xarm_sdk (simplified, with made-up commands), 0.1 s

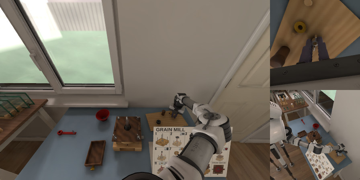R 843 -226 33, 0 0 -100, -39 -92 0, 14. Base. Camera 256 16 723, 79 15 -60, 18 -98 0
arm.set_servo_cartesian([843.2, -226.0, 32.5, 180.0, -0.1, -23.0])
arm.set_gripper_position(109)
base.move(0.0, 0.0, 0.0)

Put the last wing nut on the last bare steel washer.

arm.set_servo_cartesian([840.1, -218.1, 74.0, 180.0, -0.1, -20.9])
arm.set_gripper_position(2)
base.move(-0.1, 0.2, 0.0)
